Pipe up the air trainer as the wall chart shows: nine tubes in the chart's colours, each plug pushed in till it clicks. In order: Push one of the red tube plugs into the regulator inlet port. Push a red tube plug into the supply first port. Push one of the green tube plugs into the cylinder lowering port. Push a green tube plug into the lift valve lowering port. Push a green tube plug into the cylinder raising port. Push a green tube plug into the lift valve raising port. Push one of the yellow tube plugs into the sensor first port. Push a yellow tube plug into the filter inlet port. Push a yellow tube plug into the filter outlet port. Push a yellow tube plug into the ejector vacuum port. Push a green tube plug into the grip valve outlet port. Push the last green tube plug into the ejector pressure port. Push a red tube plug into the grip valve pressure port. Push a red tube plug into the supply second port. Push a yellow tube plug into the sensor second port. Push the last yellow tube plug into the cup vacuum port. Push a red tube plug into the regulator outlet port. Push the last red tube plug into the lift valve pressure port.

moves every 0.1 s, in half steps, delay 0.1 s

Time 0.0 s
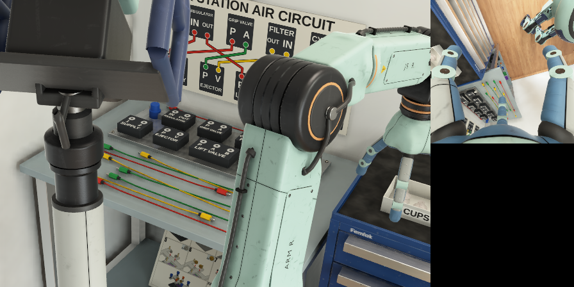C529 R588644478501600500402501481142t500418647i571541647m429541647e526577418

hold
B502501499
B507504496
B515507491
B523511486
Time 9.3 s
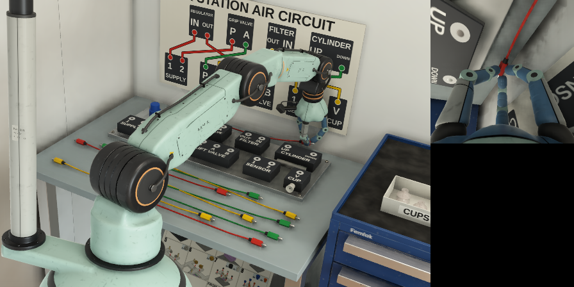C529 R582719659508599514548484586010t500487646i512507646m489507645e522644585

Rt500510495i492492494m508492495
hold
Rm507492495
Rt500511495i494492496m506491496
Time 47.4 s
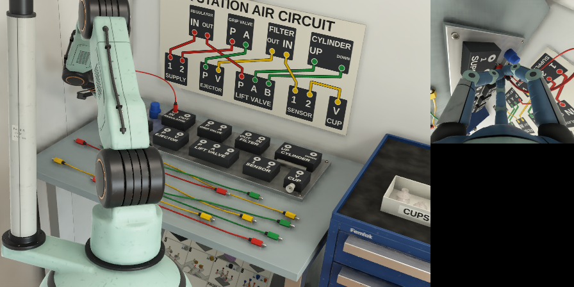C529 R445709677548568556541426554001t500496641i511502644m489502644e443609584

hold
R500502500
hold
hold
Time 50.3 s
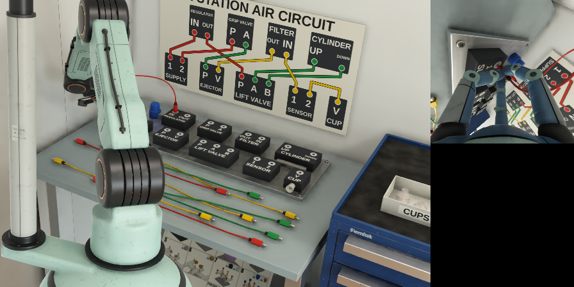C529 R445714677548567556540426554001t500497640i511503644m489503644e443612586

R500518500
R500522500
R500522500
R500522500t500508495m525487480
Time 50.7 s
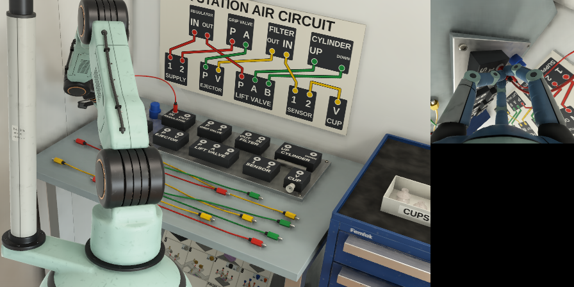C529 R445715677549567556540426554000t500499639i511504644m489504644e442613587

hold
hold
hold
R500508500t500504497i477488483m523488483
R500500500t500494503i489494493m512495493
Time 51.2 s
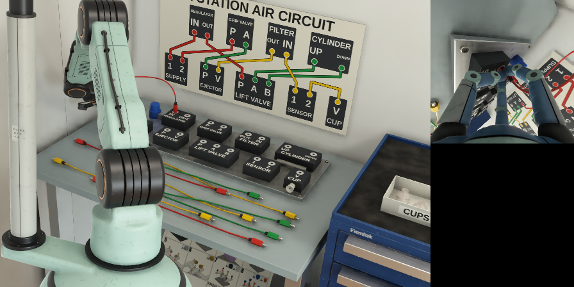C529 R445716677549567556540426554000t500500638i510505644m489505644e442614587

R500496500t500482507i503503500m497503500
R498494499t500479508i509506502m492507502
Ri510508503m490509503
R500498500t500489503i509507503m491508503
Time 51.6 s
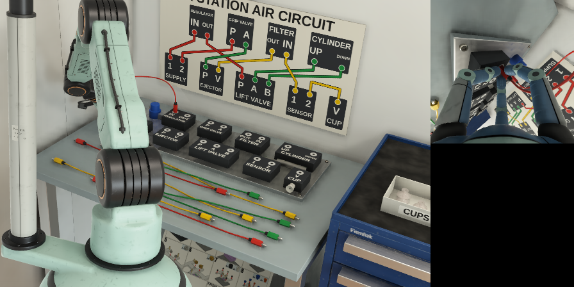C529 R445715677548568556540426554018t500486644i516509645m484509646e442613586

Rt500490503i503503501m496503501
Rt500489504m499500500
R499502497t500488504i499499500m501499500
R492494490t500487505
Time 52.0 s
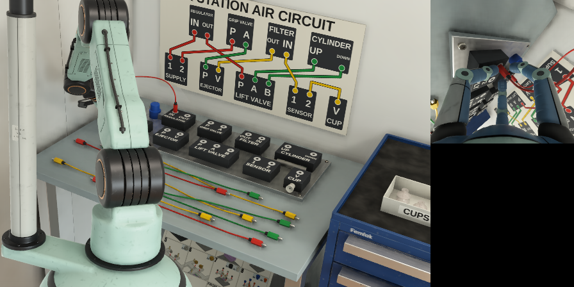C529 R445714677548568556540426554026t500484644i520512647m480512647e443612586

R480480479t500486504
R464456461t500488504
R455436442499500502500
R465436423487504515500t500504499
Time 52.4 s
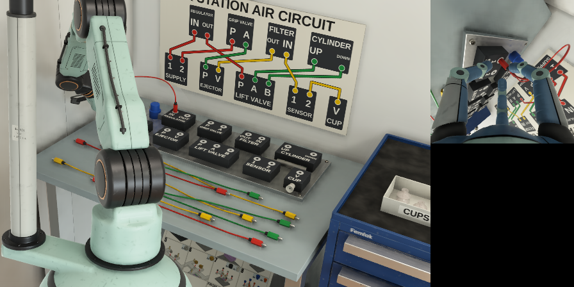C529 R440708671548568556540427555034t500470649i519511647m480511647e441608582

R486452411473508532500t500508498
R508476414468514544500
R521494423469520549500
R526504433472524551500
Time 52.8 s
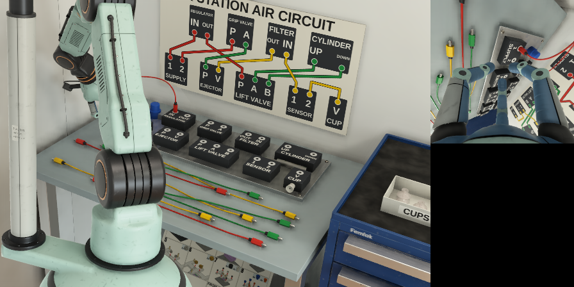C529 R438700650529589536563454562029t500477647i519511647m480511647e451591567

R531506437477528552500
R533508440479530549500
R534512443480532547500
R533512445483536546500
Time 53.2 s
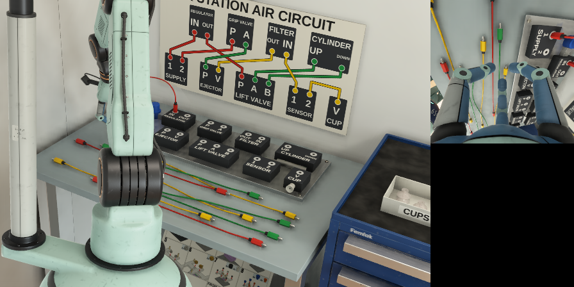C529 R444703636500598518586491550029t500477647i519511647m480511647e462586560

R533512448483540546500
R535514449483540546500
R535514452486542546500
R535516452486542546500
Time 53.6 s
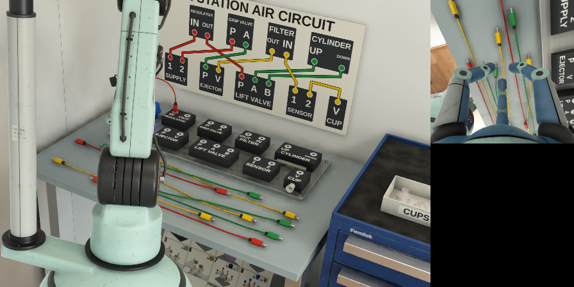C529 R450705626474596511594523526029t500477647i519511647m480511647e468585557

R533516455488542545500
R531518458492542548500
R530522460493542549500
R526526465498542549500
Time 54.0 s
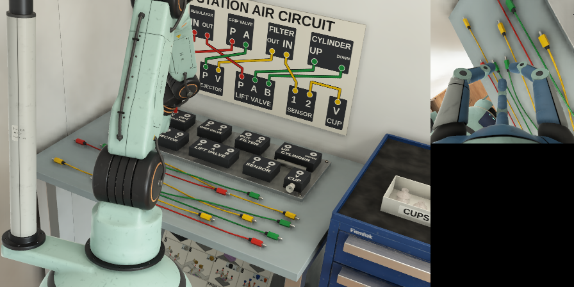C529 R456709616446582517583556494029t500477647i519511647m480511647e476585557

R522530471502540547500
R512542482503536541500
R501548491506528531500
R491546499503516517500
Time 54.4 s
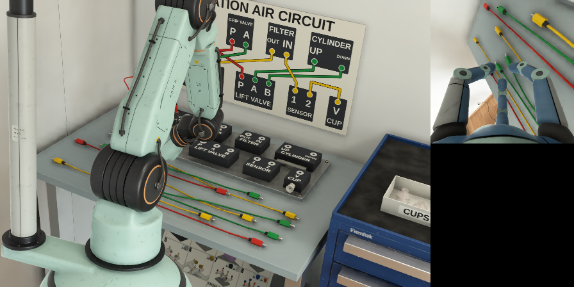C529 R459717611429559537553581474029t500477647i519511647m480511647e492596569

R487536505
R489520505
R496508502500500500500
R499502502
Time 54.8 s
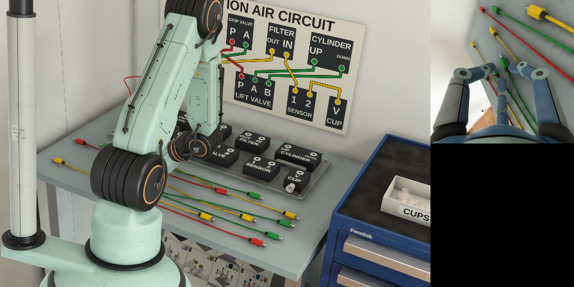C529 R458722612428557539551582473029t500477647i519511647m480511647e493601573

hold
hold
hold
R489502502500508500500t500504499i496498499m504498499
R478504507500516500500t500511496i487493494m513493494
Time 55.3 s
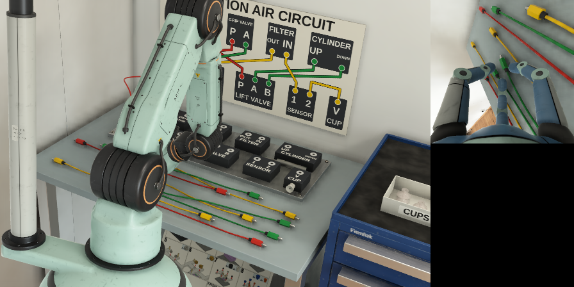C529 R457722613429557541550582472028t500478647i519511647m481511647e493601574

R474508509500518500500t500505498i494497498m506497498
R476510510500516500500t500511495i487493493m513492493
R484514509500510500500t500500501i501500501m499500501
R491516506t500505498i494497497m506496497
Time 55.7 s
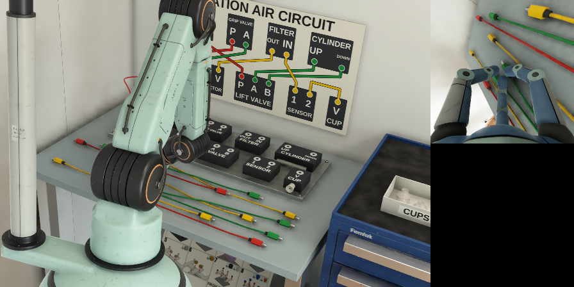C529 R452724615433557548547582467006t500488643i508505642m491505642e490602576

R496516502500502500500t500493504i508505505m492505505
R497514501t500489502i513508504m487510505
Rt500486503i518513505m481515506
Ri515511503m482515504
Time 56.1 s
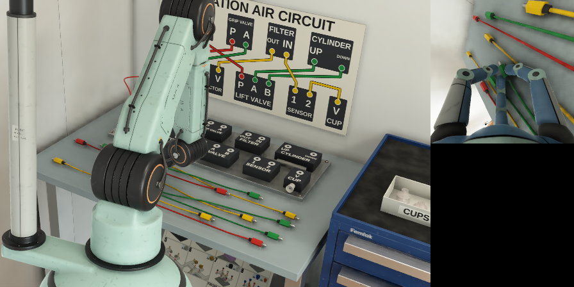C529 R451727615434557549546582466023t500478646i516507645m483508645e489605579

R499502502i514512503m486513503
R499502502i511511502m489513502
Ri510511502m491512502
R499502502m492512502
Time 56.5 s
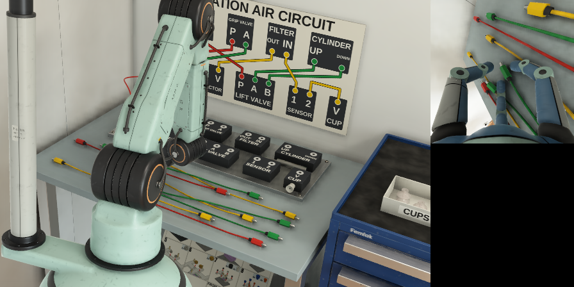C529 R451726615434557549546582466038t500474647i524511646m475511646e489604578

R499498502i507510502
R501492498t500505500i499504502m501505502
R507488493i490497501m509497501
R512484489t500505500i488494499m511494500
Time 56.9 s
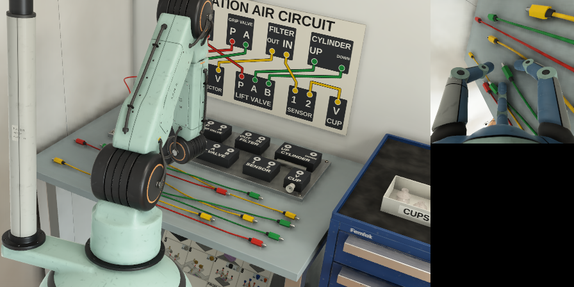C529 R451724615434557549546582466043t500476647i528517648m472517647e488603577

R515492486i496497498m503496498
R513502487t500510497i491493495m509494495
R507504493t500502500i497498500m504497500
R502502497t500506497i490494496m511494496
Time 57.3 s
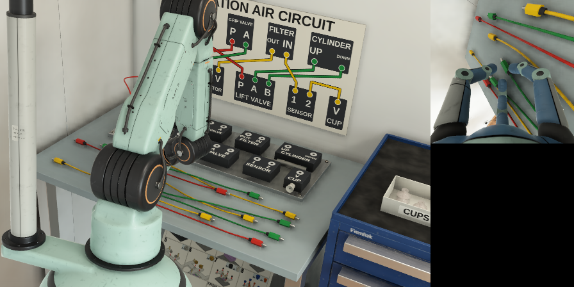C529 R454723613434557549546582466022t500483646i517510645m482510645e490601575

Rt500511494i483490491m517490491
Rt500498501i501501501m499500501
hold
hold
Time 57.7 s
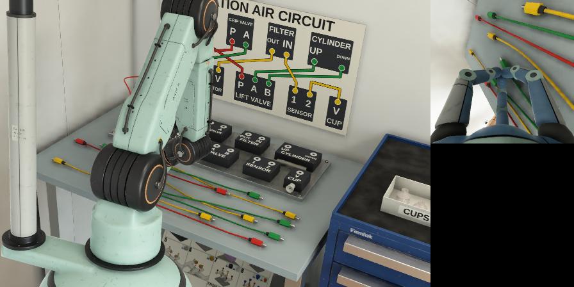C529 R454723612434557549546582466005t500488644i508505643m491505642e491601575

R494504505500504500500
R486510510500508500500i502501501
R484514513500508500500
R488514511
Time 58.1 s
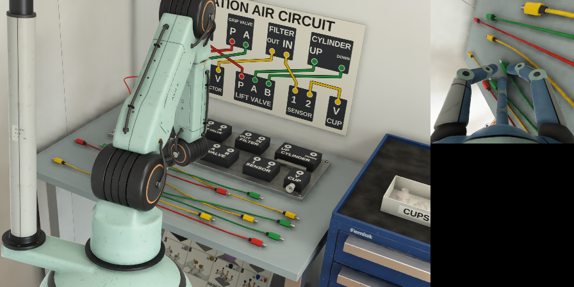C529 R452725614436557551545582465020t500482646i515509646m484509646e490602576

R494512505500502500500
R498510503
hold
R499506502t500504500i497500501m504500501
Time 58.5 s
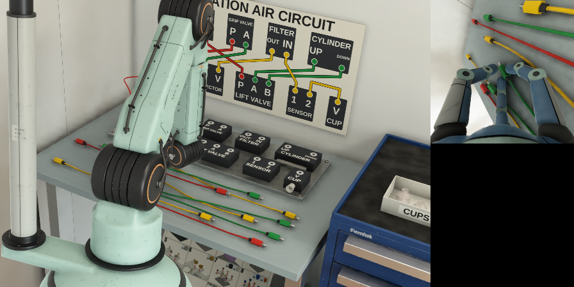C529 R451727615437557552544582464018t500482647i515506646m484506646e489605579

R497508501t500506497i493498497m507498497
Rt500515493i482493490m518493490
R499506502t500520488i474489482m525489482
Rt500514492i477491485m523491485
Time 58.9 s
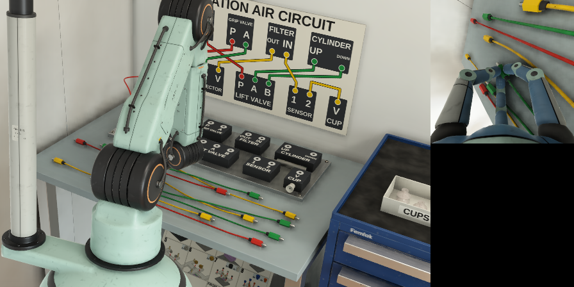C529 R451728615437557552544582464006t500491643i512502644m488502644e489605580

Rt500509495i481495489m519495489
Rt500511494i478493486m522494486
Rt500513492i475492483m524493484
Rm525492483
hold
Ri475491482
Rm525493483
hold
R499500502
R499486502
R502468501
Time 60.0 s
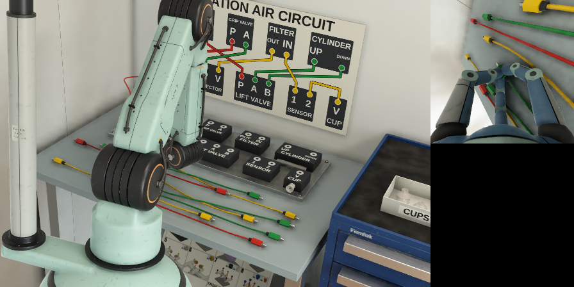C529 R451726616437557552544582464002t500494641i511501643m489501643e488604579

R515442503501496496500t500512492m525490482
R534422506500490490500
R563428514496484481500
R586450520495480472500
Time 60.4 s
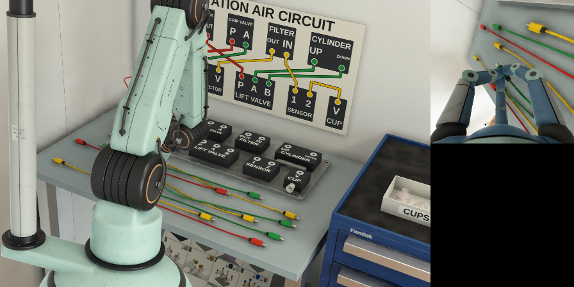C529 R456714616437561549550579466002t500494641i511502643m489501643e486594568

R601468525491476467500
R606478526490476464500
R613482526488478460500
R616484526484478460500
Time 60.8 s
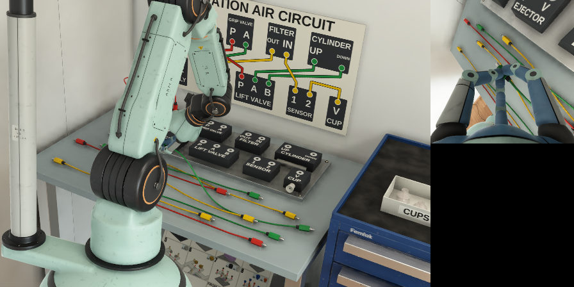C529 R481707622450580533576559473002t500495641i511502643m489501643e486587557

R620486526482480459500
R620490526480484458500
R623492526479486457500
R621492524477488455500
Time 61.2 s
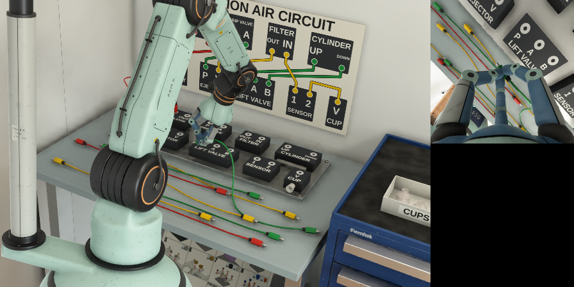C529 R505705626471594518592533477002t500495641i511502643m489501643e488589559

R621492524475492454500
R618492525475496454500
R617494524474500453500
R621494524473502450500
